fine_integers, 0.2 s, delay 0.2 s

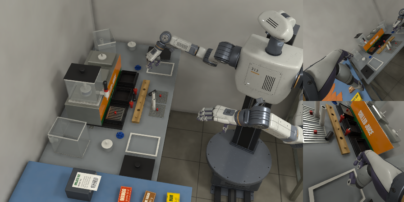R 5 -695 63, -3 1 -100, 88 -47 -3, 15, tips 17 24 107, 18 65 107, 6 43 74, -10 41 65, -21 39 59. L 573 -88 458, 0 -36 -93, 0 93 -36, 96, tips 15 12 123, 21 -106 124, 4 -106 125, -13 -107 122, -28 -104 102. Base. Camera 1470 130 1527, -59 -34 -73, -50 87 1
482,-69468,6274,-26685,-16067,308,1532,1671,2389,10667,1760,6517,10747,587,4326,7381,-986,4054,6527,-2110,3906,5923,57288,-8798,45801,58,-30882,5746,9600,1503,1196,12309,2111,-10564,12424,401,-10617,12530,-1255,-10692,12153,-2814,-10436,10223,0,0,0

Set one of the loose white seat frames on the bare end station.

-5084,-65978,5303,-28982,-11611,219,951,1701,2777,10570,1769,6285,10716,580,4356,7395,-991,4079,6604,-2113,3904,5876,57295,-8791,45803,58,-30885,5746,9600,1503,1196,12309,2111,-10564,12424,401,-10617,12531,-1256,-10692,12153,-2815,-10435,10223,4,6,1
